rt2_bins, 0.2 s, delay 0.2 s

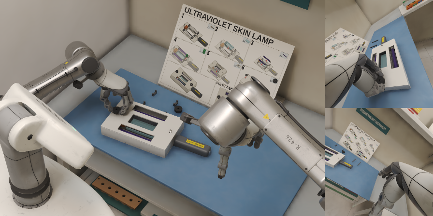R 488 -168 368, 0 0 -100, 100 0 0, 104, tips 9 -10 133, 25 112 135, 7 113 135, -11 113 131. L 663 349 72, 0 2 -100, -56 83 1, 19, tips 16 -33 134, 26 -68 136, 7 -69 135, -11 -45 64. Base. Camera -279 -514 1315, 58 42 -70, 60 -80 2

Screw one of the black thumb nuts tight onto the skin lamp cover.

0 128 128 128 128 128 128 0 128 128 128 128 128 128 128 128 128 128 128 128 128 127 128 128 128 167 202 128 128 128 128 127 128 128 127 128 128 128 128 128 128 128
